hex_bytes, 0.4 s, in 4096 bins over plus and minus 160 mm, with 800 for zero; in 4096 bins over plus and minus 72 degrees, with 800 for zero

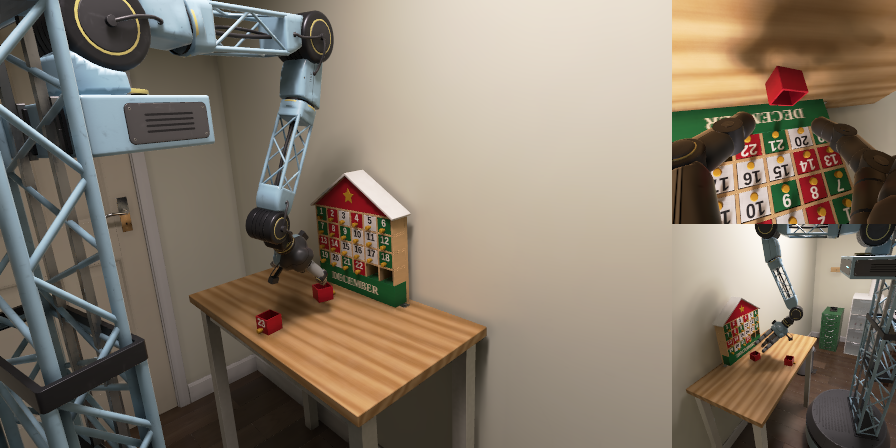R -108 445 1155, 28 72 63, -76 -24 61, 60, tips 0 -43 176, 30 125 157, 0 40 178, -30 125 157. Camera 562, -2 25 97, 100 7 0

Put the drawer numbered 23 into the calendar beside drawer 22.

C0D88F4FE80381F7BF9C2800800800800800800800800800800800800
